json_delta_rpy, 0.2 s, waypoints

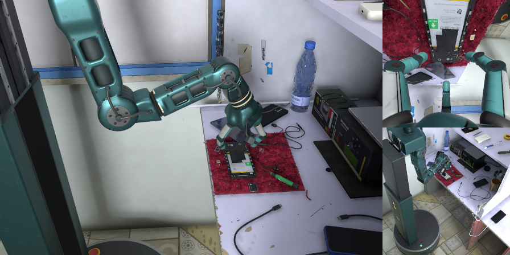R 443 120 68, -4 39 -92, -89 41 21, 86, tips 0 -51 153, 45 26 153, -44 25 153. Camera 280 -698 628, 3 84 -54, 100 -5 -2

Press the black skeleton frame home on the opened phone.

{"arm": {"position": {"x": -0.3, "y": 5.1, "z": -3.0}, "grip": 0.43, "thumb": {"thumb_x": 0.0, "thumb_y": 11.8, "thumb_z": -6.7}, "index": {"index_x": -10.3, "index_y": -6.2, "index_z": -6.6}, "middle": {"middle_x": 10.2, "middle_y": -6.1, "middle_z": -7.7}}}
